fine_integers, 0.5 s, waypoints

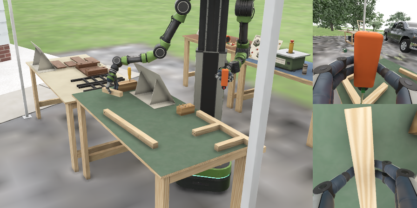R 243 -741 870, -1 0 -100, -90 45 0, 31, tips 0 -25 145, 12 24 147, -12 24 147. L 510 127 1121, 99 5 -9, 5 -100 -1, 35, tips 0 27 145, 12 -25 146, -12 -25 145. Base. Camera 2676 148 1815, -90 -20 -38, -21 98 0
24314,-74120,86994,16507,-26656,-14,3106,0,-2459,14491,1152,2360,14661,-1152,2353,14659,51041,12702,112062,-22804,-481,-20930,3515,0,2705,14504,1152,-2536,14584,-1152,-2506,14547,0,0,0

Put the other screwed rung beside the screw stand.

38388,-63156,88928,20348,-20704,-3070,1627,0,-1336,14151,1151,1449,14435,-1152,1351,14372,51061,12710,112116,-22798,-481,-20939,2009,0,-744,13070,1152,455,13341,-1152,570,13225,1,2,0
